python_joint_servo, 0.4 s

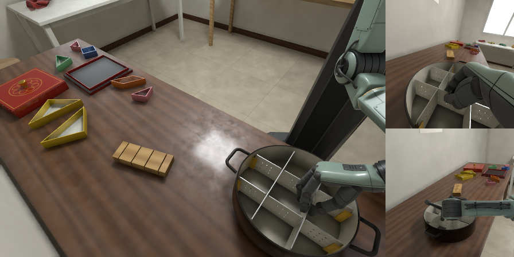R joints -60 10 87 -52 -98 125, 484 311 74, 47 10 -87, 43 -89 13, 0, tips 20 49 148, 28 65 150, 5 64 149, -17 62 145. Torso joints 688. Base. Camera 819 353 596, -28 -60 -75, -89 45 -3
arm.servo_j([-1.041, 0.172, 1.516, -0.908, -1.713, 2.174])
arm.gripper.move(0.000)
arm.move_thumb(0.020, 0.049, 0.148)
arm.move_index(0.028, 0.065, 0.150)
arm.move_middle(0.005, 0.064, 0.149)
arm.move_ring(-0.017, 0.062, 0.145)
torso.move(0.688)
base.move(0.000, 0.000, 0.000)

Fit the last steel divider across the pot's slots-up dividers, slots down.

arm.servo_j([-1.041, 0.171, 1.511, -0.905, -1.710, 2.178])
arm.move_thumb(0.021, 0.050, 0.147)
arm.move_ring(-0.016, 0.062, 0.145)
